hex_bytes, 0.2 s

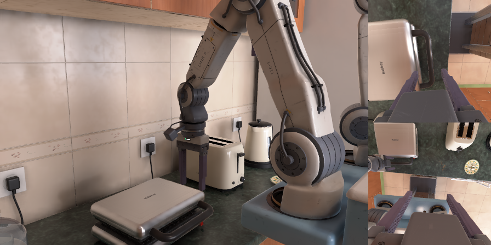R 236 -25 936, 0 100 0, 69 0 72, 80. L 23 329 786, 0 100 0, 78 0 -63, 54. Camera 1439, 0 20 98, 100 0 0

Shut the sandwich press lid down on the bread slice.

done
